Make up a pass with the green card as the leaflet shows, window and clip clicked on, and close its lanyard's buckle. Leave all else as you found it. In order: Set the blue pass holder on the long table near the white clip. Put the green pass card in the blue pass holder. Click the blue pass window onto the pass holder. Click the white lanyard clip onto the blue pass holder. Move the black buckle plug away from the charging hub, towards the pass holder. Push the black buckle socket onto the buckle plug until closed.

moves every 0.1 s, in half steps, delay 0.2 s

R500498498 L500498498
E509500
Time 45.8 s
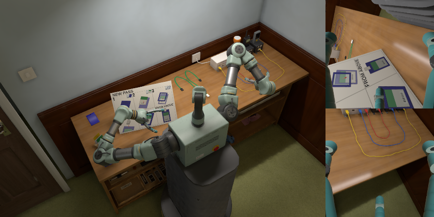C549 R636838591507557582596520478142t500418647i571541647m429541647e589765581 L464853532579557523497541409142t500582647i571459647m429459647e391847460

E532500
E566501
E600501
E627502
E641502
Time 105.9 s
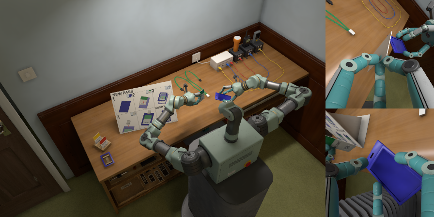C549 R578857581423562513561578489055t500470644i535515646m465515646e682817535 L536846571568544559556417498000t500507646i507495646m494497646e455849487

R458604540495510476500
R460604537496510479500
R465598530497508481500
R475582522499506487500
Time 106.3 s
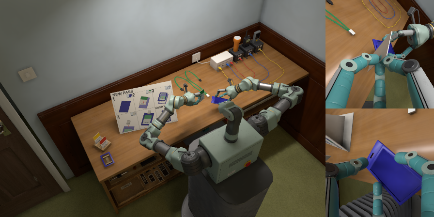C549 R573871587430570514569571484055t500470644i535515646m465515646e674822543 L536846571568544559556417498000t500507646i507495646m494497646e455849487

R485566513500504491500
R494544504
R498528499
R499514497
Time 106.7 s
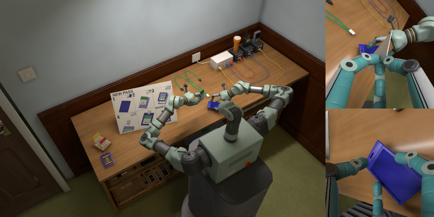C549 R568888592438577515574564480055t500470644i535515646m465515646e666830550 L536846571568544559556417498000t500507646i507495646m494497646e455849487

R499506497
hold
hold
hold
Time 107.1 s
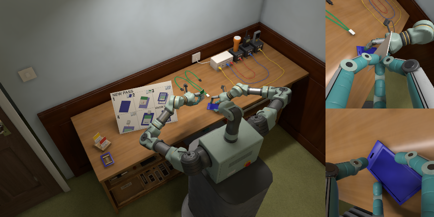C549 R567892592438577516575563480055t500470644i535515646m465515646e665832551 L536846571568544559556417498000t500507646i507495646m494497646e455849487

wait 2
Ri488497497m512497497
Rt500496501i491499498m509499498
Rt500489502i499503500m501503500
Rt500484502i505507500m495507500
Rt500487501i506507500m494508500
Ri506508500m494507500
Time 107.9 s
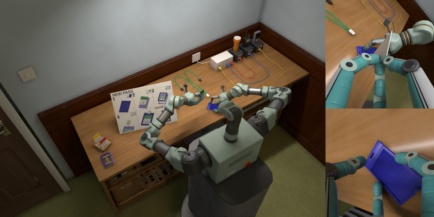C549 R567892592438577516575563480060t500464646i536517646m465517646e665832551 L536846571568544559556417498000t500507646i507495646m494497646e455849487

Ri503504500m497504500
hold
hold
R499492497i501502501
R501482498
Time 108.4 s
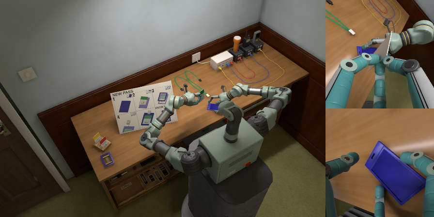C549 R567892592438577516575564480077t500454646i540523646m460523646e665831551 L536846571568544559556417498000t500507646i507495646m494497646e455849487

R503468497
R506456496
R511450494501500498500i499499499m500499500
R517450492
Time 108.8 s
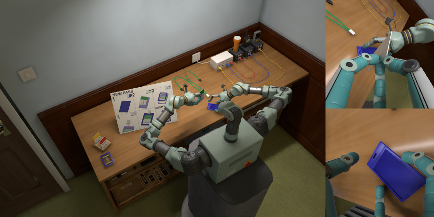C549 R568888592439577516575563480079t500453646i542525647m459524646e666830550 L536846571568544559556417498000t500507646i507495646m494497646e455849487

R517458492
R514470493
R506482496
hold
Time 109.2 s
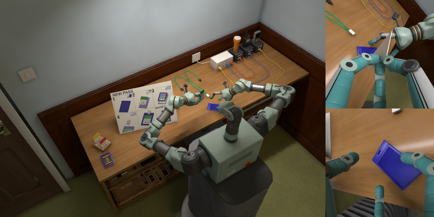C549 R571881591439578516575563480078t500453646i540524646m459523646e668826549 L536846571568544559556417498000t500507646i507495646m494497646e455849487

hold
hold
R500484491499500502500t500507500i494496500m507497500 L499496506497496497500
R504468482500498504500t500512500i490494500m511494500 L499496517493494492500
R508438468501498507500t500512500i490494500 L498494539482486486500
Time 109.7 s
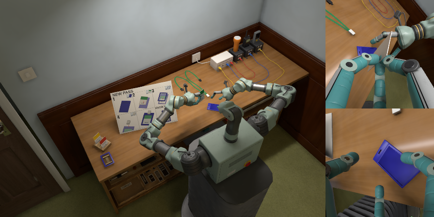C549 R571880592439578516575563480078t500453646i540524646m459523646e669826548 L536846571568544559556417498000t500507646i507495646m494497646e455849487

R510416454504496511500t500512500i490494500m510494500 L498492558474480480500
R513396438504494515500t500511500i490494500m510494500 L499492572467472472500
R516388424504492520500t500510500i490494500m510494500 L501496575462470468500
R520390410503490523500t500504500i496498500m504498500 L508506565458468466500
